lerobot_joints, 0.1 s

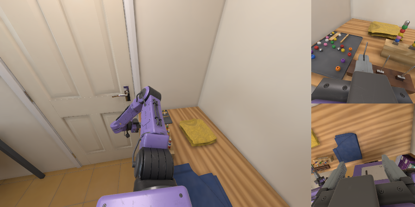R joints 148 2 83 62 88 145 -170, 355 47 496, 0 0 -100, 0 -100 0, 94. L joints 164 71 -114 99 156 -140 -111, 53 660 74, 92 27 -30, 25 -96 -8, 2. Torso joints 698. Base. Head 84 33. Camera 59 90 635, 9 83 -55, 99 -10 0
{"right_j1.pos": 148.4, "right_j2.pos": 2.0, "right_j3.pos": 82.9, "right_j4.pos": 62.1, "right_j5.pos": 87.7, "right_j6.pos": 145.4, "right_j7.pos": -170.4, "right_grip.pos": 100, "left_j1.pos": 164.0, "left_j2.pos": 71.0, "left_j3.pos": -114.4, "left_j4.pos": 99.4, "left_j5.pos": 155.9, "left_j6.pos": -140.4, "left_j7.pos": -111.4, "left_grip.pos": 2, "t1.pos": 698.3, "forward.pos": 0.0, "left.pos": 0.0, "turn_left.pos": 0.0, "pan.pos": 84.0, "tilt.pos": 33.1}

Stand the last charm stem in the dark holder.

{"right_j1.pos": 148.4, "right_j2.pos": 1.9, "right_j3.pos": 82.9, "right_j4.pos": 62.0, "right_j5.pos": 87.7, "right_j6.pos": 145.4, "right_j7.pos": -170.4, "right_grip.pos": 100, "left_j1.pos": 164.5, "left_j2.pos": 71.6, "left_j3.pos": -114.3, "left_j4.pos": 100.0, "left_j5.pos": 157.7, "left_j6.pos": -141.1, "left_j7.pos": -114.5, "left_grip.pos": 0, "t1.pos": 698.5, "forward.pos": 0.0, "left.pos": 0.0, "turn_left.pos": 0.0, "pan.pos": 84.0, "tilt.pos": 33.0}
